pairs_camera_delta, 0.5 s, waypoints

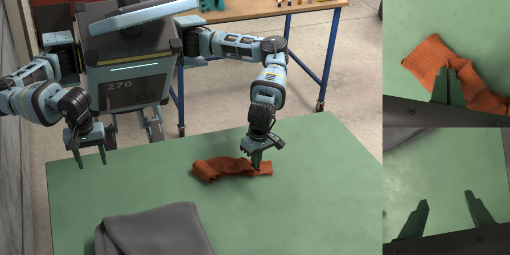R -290 101 1422, 11 80 59, -98 18 -6, 58. L 219 126 1642, 0 81 58, -84 32 -44, 2. Base. Camera 1091, 0 -81 -59

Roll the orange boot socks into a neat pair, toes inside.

R: position x=+0 y=+0 z=+0 | L: position x=+9 y=-8 z=-2 rotation rx=-5.1 ry=-0.6 rz=+11.0 grip=+1 | base forward=+0 left=+0 turn_left=+0.0
